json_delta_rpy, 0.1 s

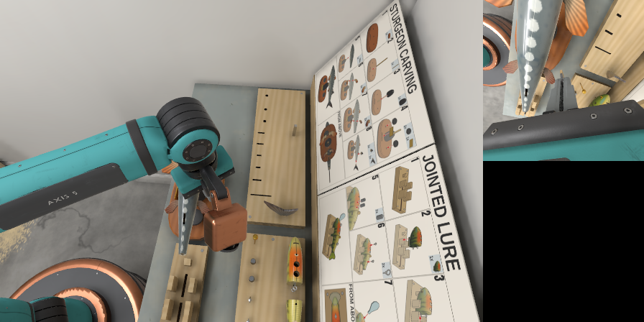R 569 -307 1030, 0 -8 -100, 90 -44 3, 3. Base. Camera 390 -524 1645, 40 30 -87, 56 -83 -3

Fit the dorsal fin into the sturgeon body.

{"arm": {"position": {"x": -17.5, "y": 4.3, "z": 4.5}, "rotation": {"roll": 0.7, "pitch": -0.2, "yaw": -6.8}, "grip": 0.00}}
